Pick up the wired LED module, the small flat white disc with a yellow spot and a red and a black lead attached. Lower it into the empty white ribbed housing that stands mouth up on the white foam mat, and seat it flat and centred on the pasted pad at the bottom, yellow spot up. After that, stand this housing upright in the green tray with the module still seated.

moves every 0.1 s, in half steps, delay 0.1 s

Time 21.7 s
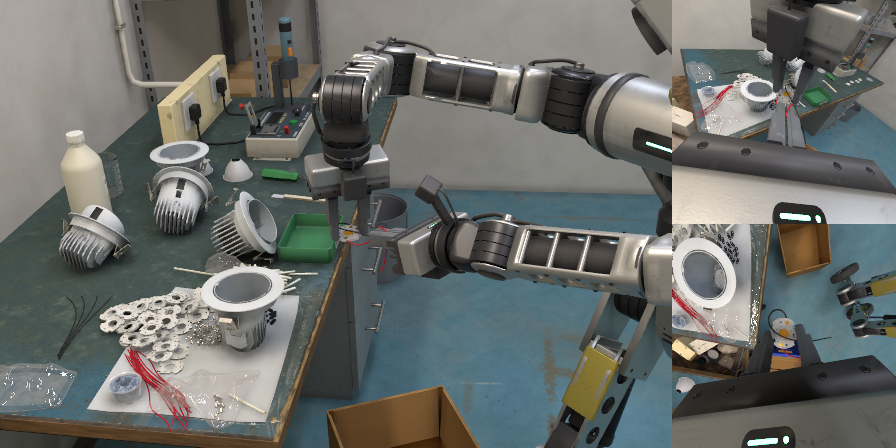C527 R495638511497599514597500524032e515595573 L506633499432526569571500570000e592597414

L506504503502488502500
hold
hold
hold
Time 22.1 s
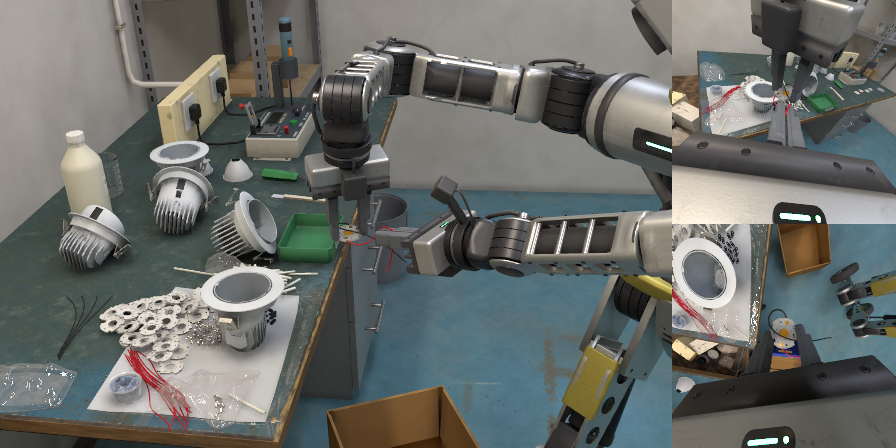C527 R495638511497599514597500524032e515595573 L507634500427524564566500575000e592593416

L500498500500500500540
hold
L500500500
hold
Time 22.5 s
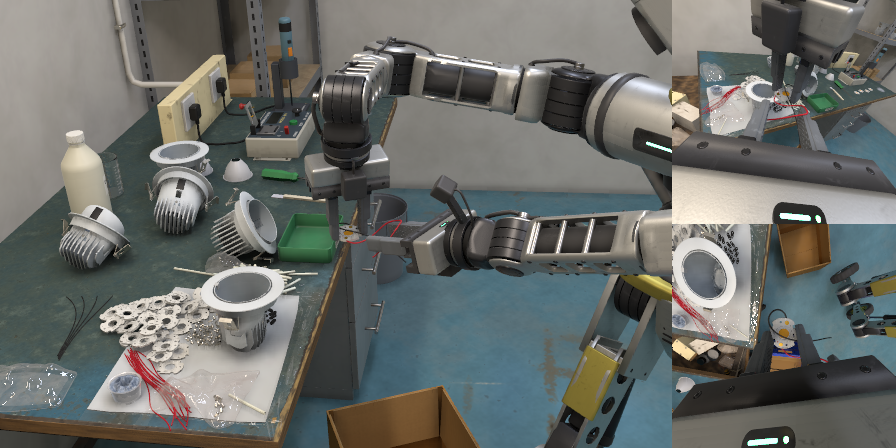C527 R495638511497599513597500525032e515595573 L507634500427524564566500575040e592593416

hold
hold
L502500498
L512494490
L522488479
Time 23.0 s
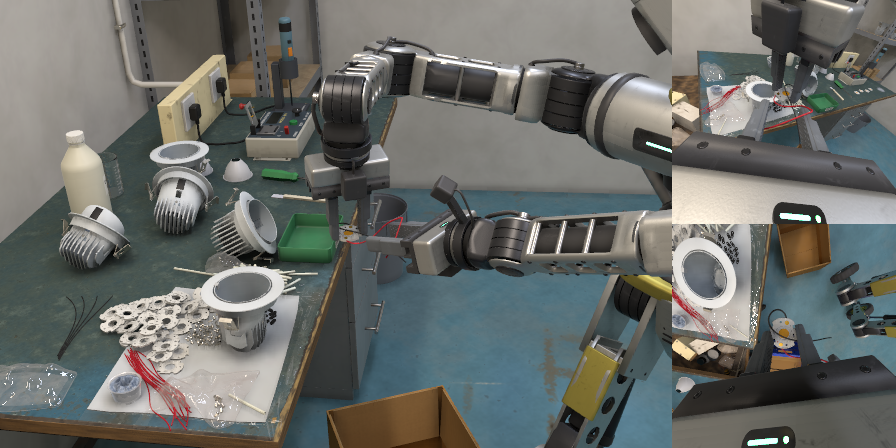C527 R495638511497599513597500524032e515595573 L507634500427524564566500575040e593592415

L534484467
R498502500 L543484456498502498500
R488512500500506500500 L547486447493502493500
R474528500500512500500 L549490437486500484500
